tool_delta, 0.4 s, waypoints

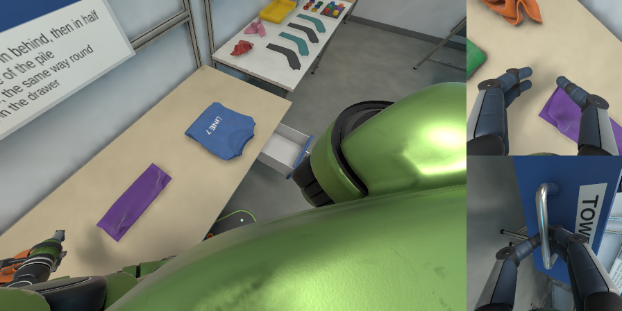R 452 887 418, -74 50 46, -42 -87 27, 0, tips 0 -3 142, 12 0 145, -12 0 144. L -609 628 -44, -56 82 10, 0 -12 99, 38, tips 0 28 145, 12 -27 146, -12 -27 146. Base. Head -26 63. Camera 1580, 0 89 45, 100 0 0

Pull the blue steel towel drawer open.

R498494484500500500500t500526483i500478486m500479487 L500499500t500500500i500500500m500500500 B500500500 E500500
